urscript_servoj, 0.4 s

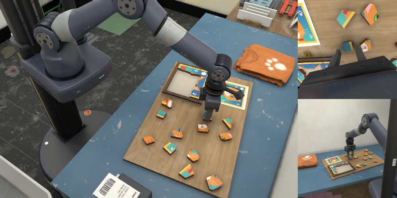R joints -23 65 53 0 62 -9, 614 236 46, 0 0 -100, 53 -85 0, 44. Torso joints 536. Base. Camera 844 -360 798, -44 49 -75, 75 67 0
servoj([-0.4019, 1.1307, 0.9239, -0.0004, 1.0830, -0.1606])
rq_move(152)
set_torso([0.536])
set_base([0.000, 0.000, 0.0000])

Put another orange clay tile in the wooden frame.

servoj([-0.4023, 1.1514, 0.9184, -0.0011, 1.0693, -0.1511])
